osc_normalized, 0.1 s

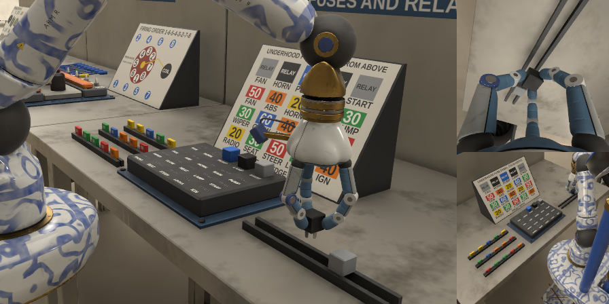R 403 -376 952, 0 0 -100, 100 0 0, 27, tips 0 -20 145, 19 10 146, -19 10 145. Base. Camera -113 -846 1258, 58 76 -29, 80 -60 3

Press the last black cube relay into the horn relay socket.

[0.026, 0.099, 0.092, 0.000, 0.000, 0.000, 0.83, 0.000, 0.000, 0.000, 0.000, 0.000, 0.000, 0.000, 0.000, 0.000, 0.000, 0.000, 0.000]
